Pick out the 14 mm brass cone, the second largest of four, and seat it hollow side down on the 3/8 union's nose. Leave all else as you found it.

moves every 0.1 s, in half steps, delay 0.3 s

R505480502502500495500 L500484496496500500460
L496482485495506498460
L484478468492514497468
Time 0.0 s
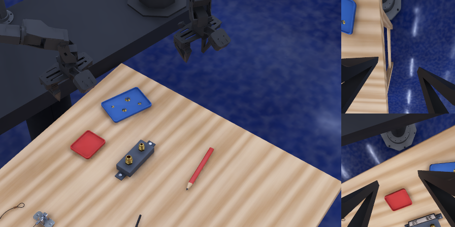C549 R433796522499600500574501568066 L522790556500600501574500568066

L467478449490524498500
L448486435492534497500
L434494428495540498500
L425498426495544498500
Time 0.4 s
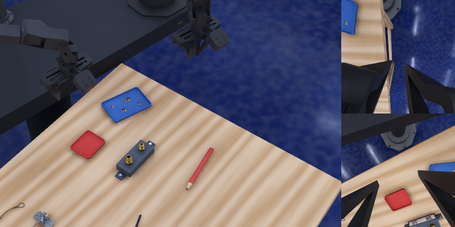C549 R433796522499600500574501568066 L521789554500600500576500565022

L420502430497546499500
L415504434497546499500
L412506436497546499500
L408508437495546498500
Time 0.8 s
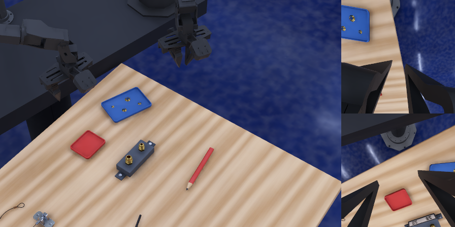C549 R433796522499600500574501568066 L512789544500600497588501548022

L402508440495546498500
L399508443495548498500
L397510446496548500500
L394510450497548499500
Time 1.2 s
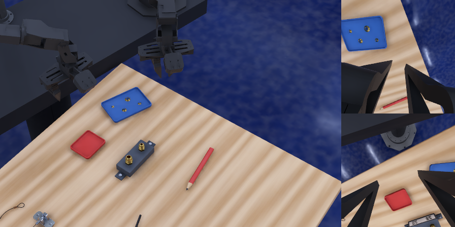C549 R433796522499600500574501568066 L498792535500600497597501525022

L399514456497542499500
L408520463497538499500
L428528474497530499500
L452536486499520498500
